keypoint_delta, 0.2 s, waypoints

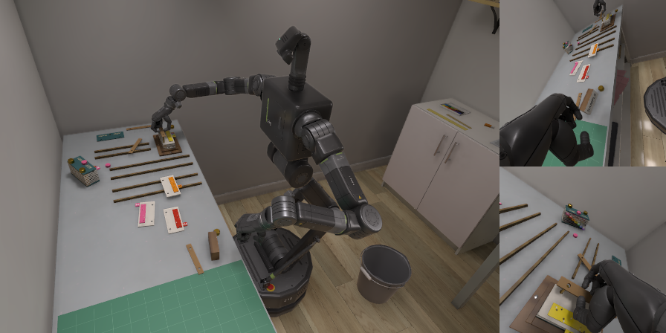R -399 903 1440, 5 99 -11, -93 0 -37, 6, tips 18 31 107, 19 61 108, 6 43 68, -10 41 61, -21 40 55. L 53 845 714, 1 100 0, 89 -1 -46, 13, tips 17 -27 106, 17 -67 108, 6 -43 74, -10 -40 66, -21 -39 60. Base. Camera 1811, 4 61 80, 100 -6 0

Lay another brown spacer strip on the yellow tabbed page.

R499505498494501499506501503t500503499i500498499m500500501r500500500l500500500 L500500500504500498496500502t500501501i500500500m500500500r500500500l500500499
